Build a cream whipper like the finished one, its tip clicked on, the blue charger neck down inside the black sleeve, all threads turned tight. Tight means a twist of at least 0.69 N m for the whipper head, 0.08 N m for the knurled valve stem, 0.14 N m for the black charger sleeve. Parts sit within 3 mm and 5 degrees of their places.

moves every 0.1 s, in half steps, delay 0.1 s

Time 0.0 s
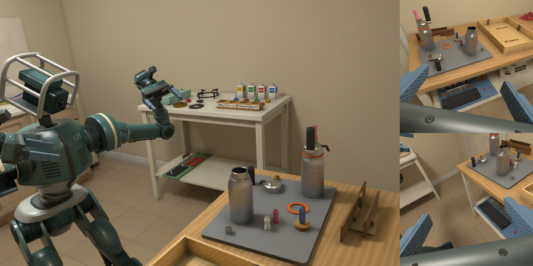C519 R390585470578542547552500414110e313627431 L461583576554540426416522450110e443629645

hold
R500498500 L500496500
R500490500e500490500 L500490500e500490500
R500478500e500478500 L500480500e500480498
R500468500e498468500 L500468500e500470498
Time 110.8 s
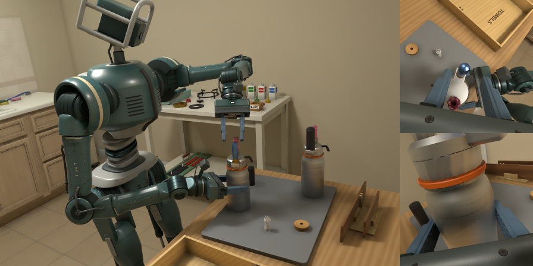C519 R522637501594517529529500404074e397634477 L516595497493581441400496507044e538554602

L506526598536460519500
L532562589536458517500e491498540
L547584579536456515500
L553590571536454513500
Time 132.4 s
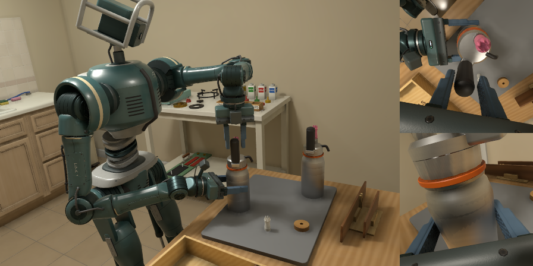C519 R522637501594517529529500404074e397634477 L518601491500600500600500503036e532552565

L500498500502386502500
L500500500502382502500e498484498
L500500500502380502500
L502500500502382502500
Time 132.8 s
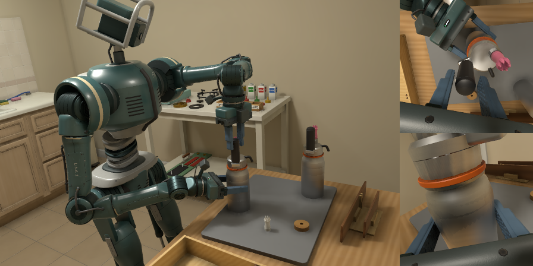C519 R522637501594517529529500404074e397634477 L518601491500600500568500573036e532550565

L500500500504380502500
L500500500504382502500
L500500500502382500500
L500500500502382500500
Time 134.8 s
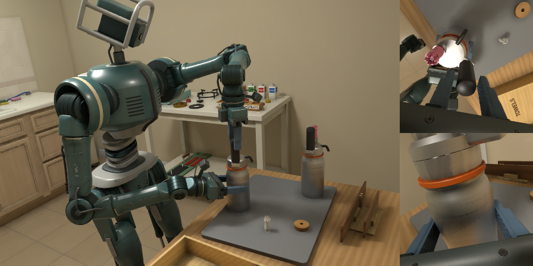C519 R522637501594517529529500404074e397635477 L518600491500600500524500403036e530541566

hold
L500500500500502500464
hold
hold
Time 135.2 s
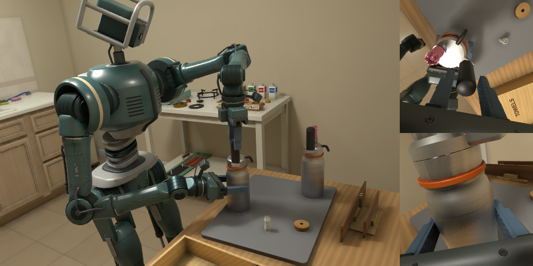C519 R522637501594517529529500404074e397634477 L518600491500600500524500403036e531541566

hold
L500500500500508500500
L500500500500550500500
L502502500498594498500
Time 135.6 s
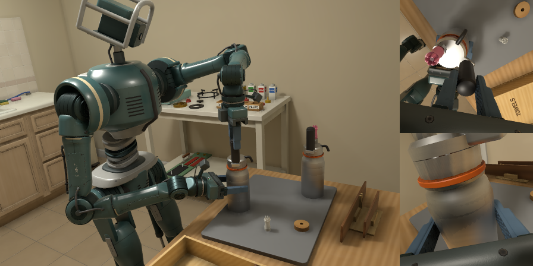C519 R522637501594517529529500404074e397635477 L518600491500600500523500403026e531541566

L502502500498614498500
L502502500496618498500e502506498
L502502500496618498500
L502502500496618498500
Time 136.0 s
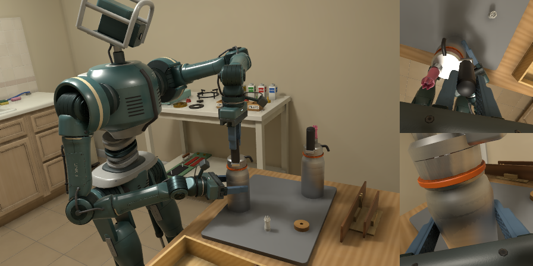C519 R522637501594517529529500404074e397634477 L518600491499600501445500416026e531543565

L502502500496618498500
L502502500496620500500
L502502500496618500500
L502502500496618500500
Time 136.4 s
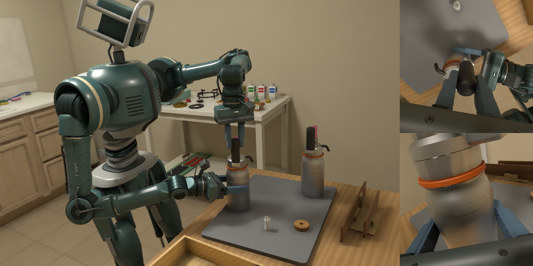C519 R522637501594517529529500404074e397634477 L518600491500600501400500490026e531546565

L502502500496620500500
L502502500496620500500
L502502500496618500500e502504504
L502502500496616500500
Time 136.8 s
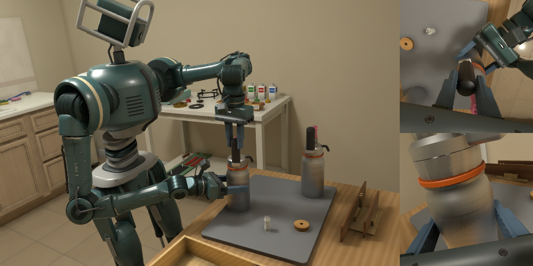C519 R522637501594517529529500404074e397634477 L518600491500600501431500572026e532548565

L502502500496620500500
L502502500496618498500
L502502500496618498500
L502502500496620500500
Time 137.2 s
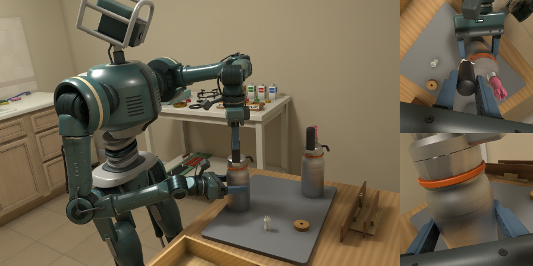C519 R522637501594518529529500404074e397634477 L518600491500600501502499600026e532550565

L502502500496618500500
L502502498496618500500
L500502498496618500500e500502500
L500502498496610500500
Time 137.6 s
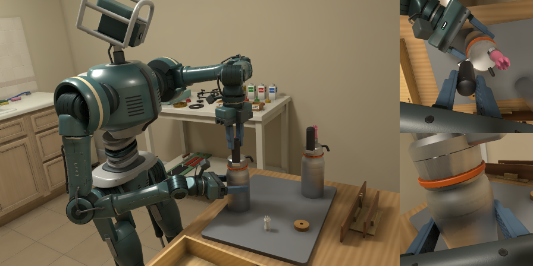C519 R522637501594518529529500404074e397634477 L518600491500600501586499552026e532552565

L500502498496568500500
hold
L500502500498504502500
hold
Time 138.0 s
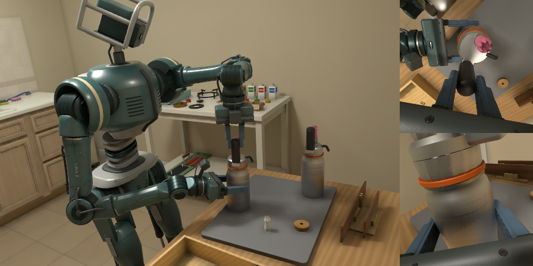C519 R522637501594517529529500404074e397635478 L518601491501600501600499502026e532552565

hold
L502502498498500502510
hold
L500502500
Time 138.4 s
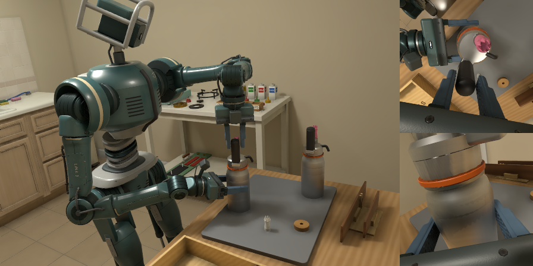C519 R522637501594517529529500404074e397635478 L519601491500600500600500501036e532552565

L498500500500500500500
L500500500500492500500
L500498500502450500500
L500498500502406502500
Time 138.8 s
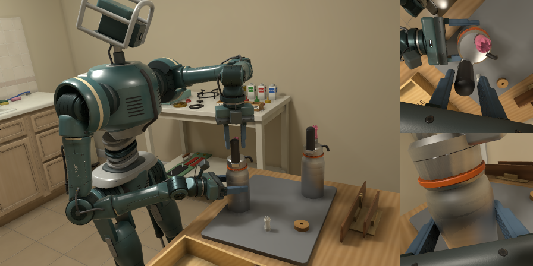C519 R522637501594517529529500404074e397635477 L519601491500600500600500509036e532552565

L500498500502386502500
L502498500502382500500
L500500500502382500500
L500500500502382502500
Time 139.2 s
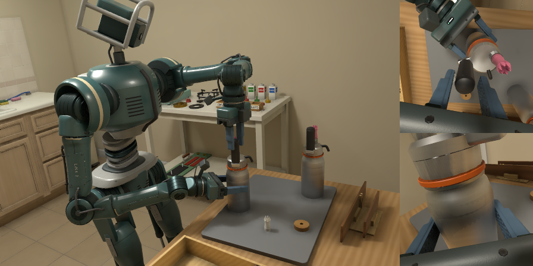C519 R522637501594517529529500404074e397635477 L519600491500600500559500581036e532551565

L500500500502380502500
L500500500502380502500
L500500500502382502500
L500500500502382502500
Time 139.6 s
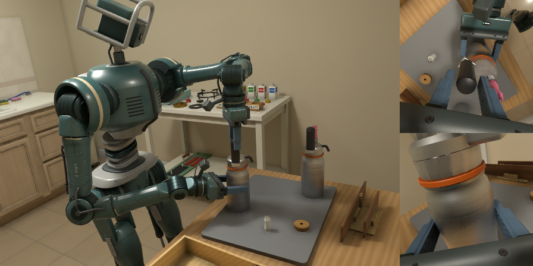C519 R522637501594517529529500404074e397635477 L518600491500600500474500597036e532549565

L500500500502380502500e498484498
L500500500502382502500
L500500500502382502500
L500500500504382502500
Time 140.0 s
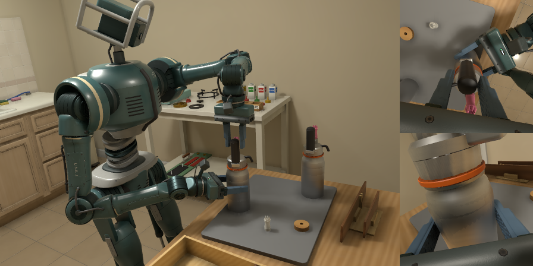C519 R522637501594517529529500404074e397634477 L518600491500600500408500540036e532547566

L500500500504380502500
L500500498502382500500
L500500500502382500500
L500500500502380502500
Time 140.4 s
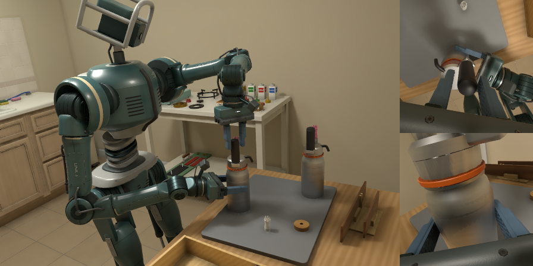C519 R522637501594517529529500404074e397634477 L518600491500600500412500453036e531545565

L500500500502380502500
L500500500502382502500
L500500500502382502500
L500500500504380502500
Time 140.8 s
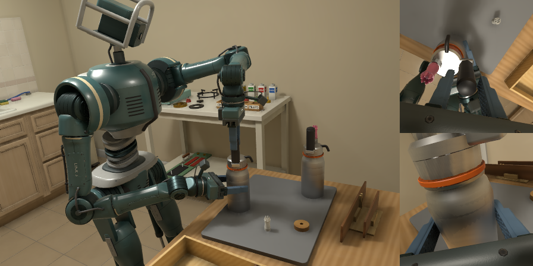C519 R522637501594517529529500404074e397634477 L518600491500600500482500402036e531542566

L500500500504382502500
L500500498502390502500
L500500498500432500500
L500500500500476500500
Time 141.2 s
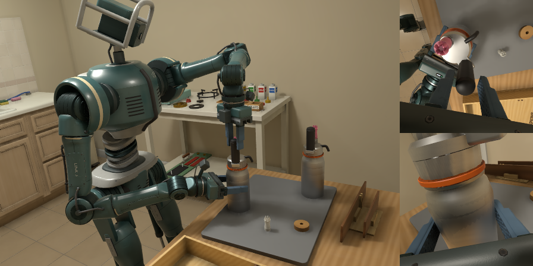C519 R522637501594517529529500404074e397634477 L518601491500600500561500420036e530540565

hold
hold
L500500500500502500464
hold
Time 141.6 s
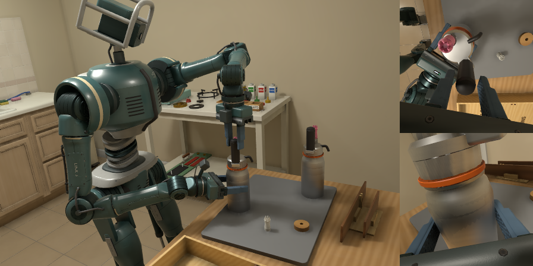C519 R522637501594517529529500404074e397634477 L518600491500600500564500423036e530539566

hold
hold
L502500500500508500500
L502500500500546500500
